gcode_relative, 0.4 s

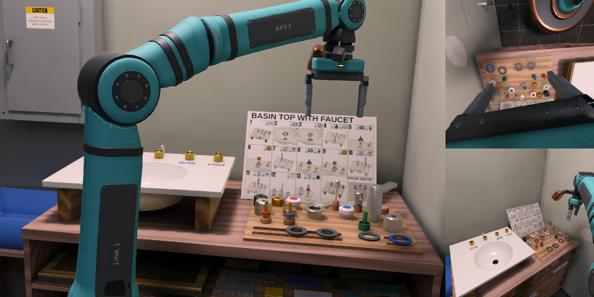R 353 -476 1165, 0 0 -100, 0 100 0, 110. Base. Camera -841 -192 1328, 98 -2 -21, -2 -100 3

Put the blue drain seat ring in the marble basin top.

G91 G1 X2.3 Y-14.0 Z2.4 A-0.1 B-0.3 C2.5 S110.0
